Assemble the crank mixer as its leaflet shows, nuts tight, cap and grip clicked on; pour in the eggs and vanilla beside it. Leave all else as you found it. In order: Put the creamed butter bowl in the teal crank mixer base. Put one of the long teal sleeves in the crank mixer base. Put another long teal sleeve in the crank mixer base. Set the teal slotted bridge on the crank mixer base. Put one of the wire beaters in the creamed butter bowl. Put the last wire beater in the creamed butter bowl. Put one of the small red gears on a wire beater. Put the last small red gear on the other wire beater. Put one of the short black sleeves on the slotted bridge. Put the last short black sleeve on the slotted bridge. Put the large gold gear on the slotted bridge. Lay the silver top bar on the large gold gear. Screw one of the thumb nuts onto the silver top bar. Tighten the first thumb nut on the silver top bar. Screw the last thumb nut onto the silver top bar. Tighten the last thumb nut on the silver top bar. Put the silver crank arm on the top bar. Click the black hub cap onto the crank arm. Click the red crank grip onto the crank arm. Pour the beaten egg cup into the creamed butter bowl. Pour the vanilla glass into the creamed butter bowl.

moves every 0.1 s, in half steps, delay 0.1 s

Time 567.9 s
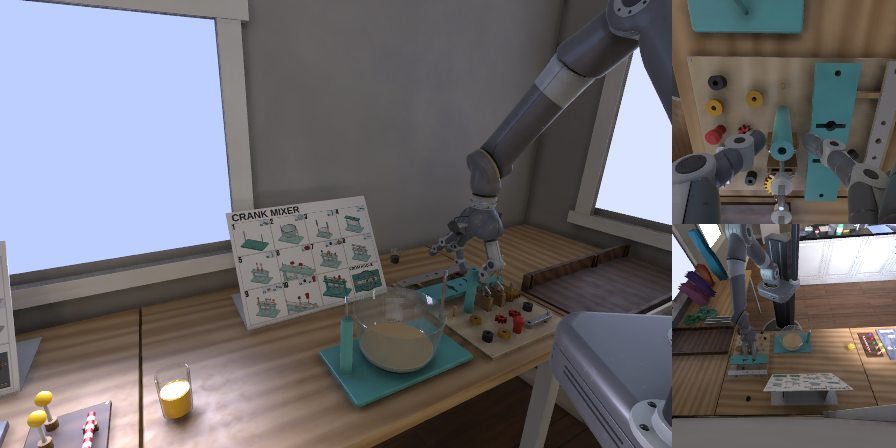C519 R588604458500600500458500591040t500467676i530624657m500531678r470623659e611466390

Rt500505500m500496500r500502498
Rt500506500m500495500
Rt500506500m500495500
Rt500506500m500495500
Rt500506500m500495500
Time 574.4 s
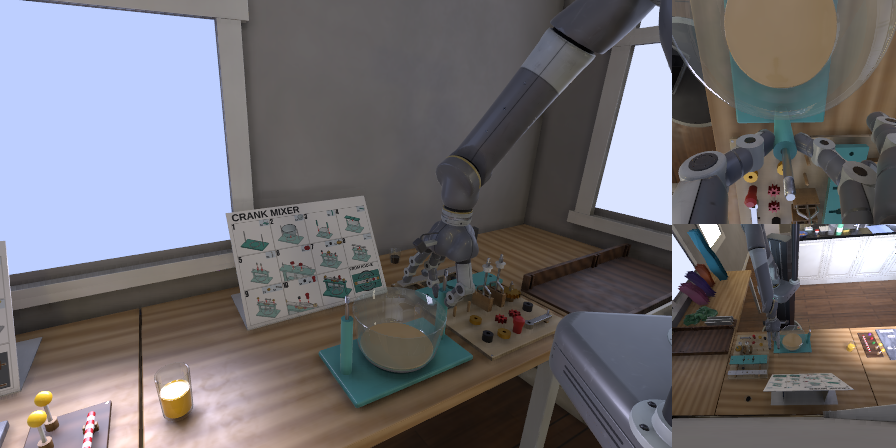C519 R560603428498600505458495591020t500477678i530597676m500520679r470602674e601458374

Rt500437497i500494502m500556501r500490503
Rr500493501
R500500500t500477492m500524494r500497499
Rt500489495m500516495
hold
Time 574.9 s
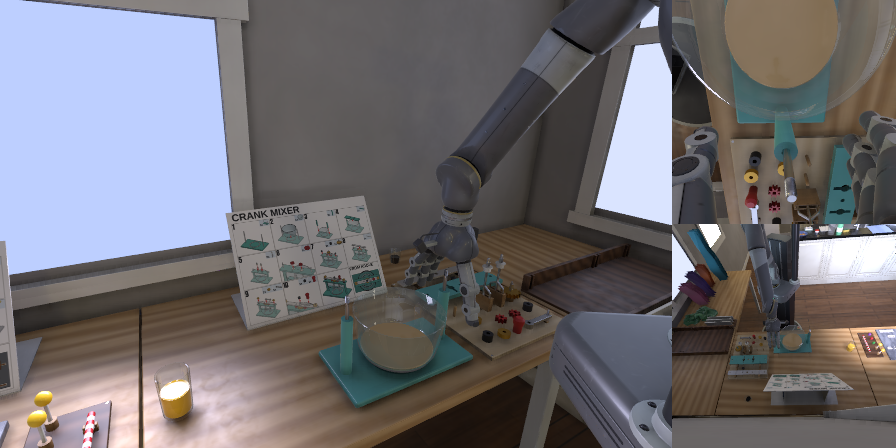C519 R560603427498600505458495591152t500410677i530591678m500585680r470590678e601458375

R500488500t500505499i500491500m500495498r500492500
R500466500t500511499i500487500m500489499r500487500
R500440500t500512500i500489500m500489500r500488500
R502418500t500509500i500489500m500489500r500489500
R502418504t500507500i500489500m500488500r500489500
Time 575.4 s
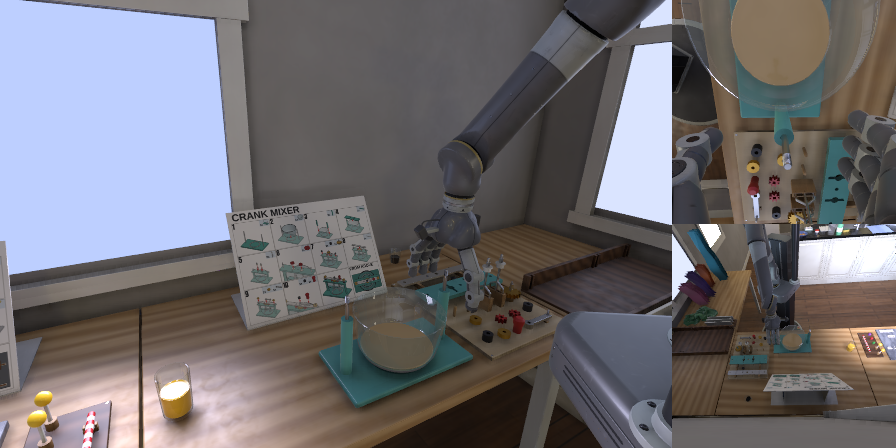C519 R560593427498600505458494591133t500420676i530577678m500577678r470577678e603455370

R505440514t500506500i500489500m500489500r500489500
R515476537t500506499i500489500m500489500r500489500
R528514566t500507499i500489500m500488500r500488500
R538538587t500508500i500488500m500488500r500488500
R543550599498498500500t500509500i500488500m500488500r500488500
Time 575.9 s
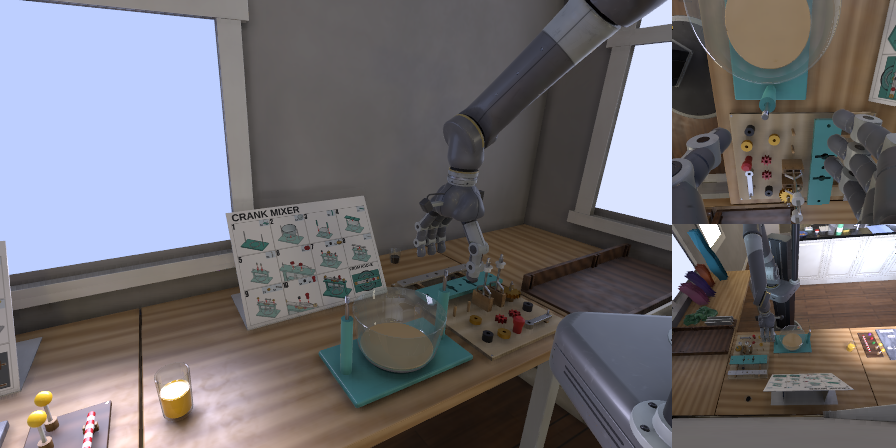C519 R564585438498600505458495591105t500430676i530560678m500558678r470559678e606454367

R545554601498496498500t500510500i500495500m500495500r500495500
R545556601t500511500i500495500m500495500r500495500
R543558601500498500500t500511500i500496500
R540558597t500511500r500497500
R535554581502498500500t500504500i500497500m500496500r500496500
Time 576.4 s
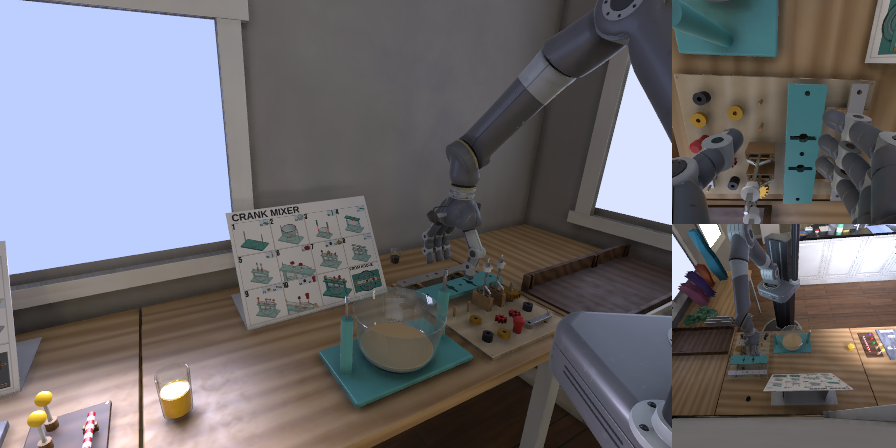C519 R577601466499600501456498590082t500444676i530549678m500549678r470549678e607468392

R527544560t500502500i500499500m500499500r500499500
R518530541t500504500i500497500m500498500r500498500
R508518523t500514498i500493499m500494499r500494499
R503512510t500502500i500499500m500499500r500499500
R502508504i500503500m500503500r500502500
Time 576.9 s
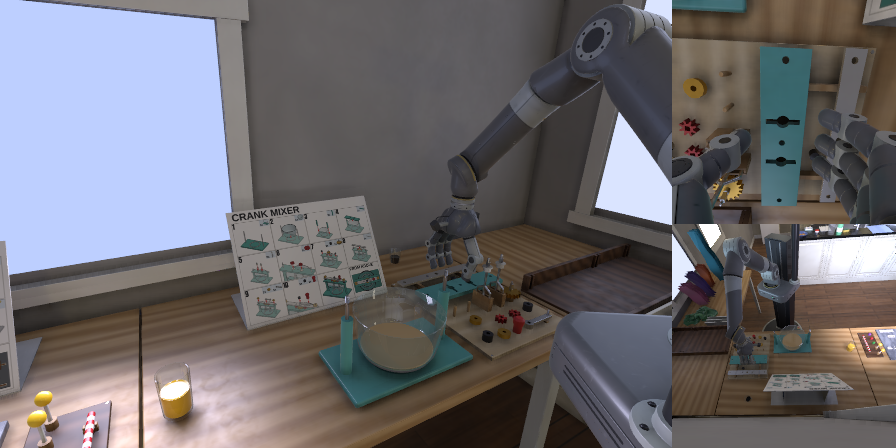C519 R582611479499600502455498589067t500454676i530544678m500544678r470544678e609480404

hold
hold
Rm500501500
hold
hold
R500522500
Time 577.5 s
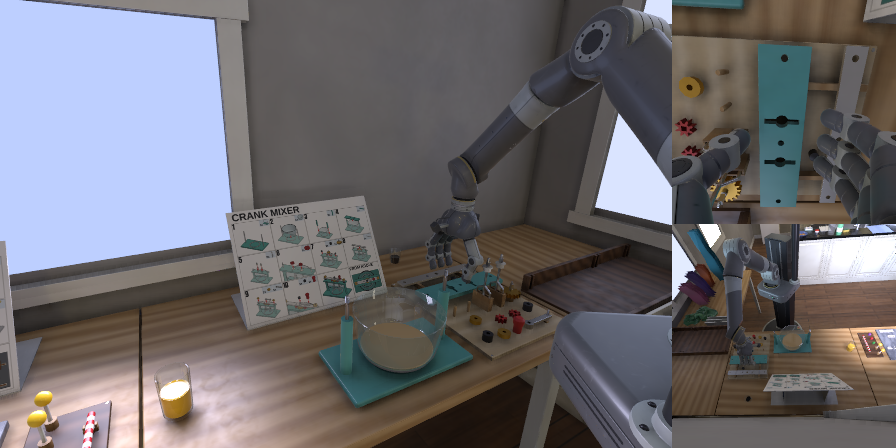C519 R582611479499600502455497589075t500450676i530548678m500548678r470547678e609480405

R500546500
R502558500
R502554502
R502538500
R502522500
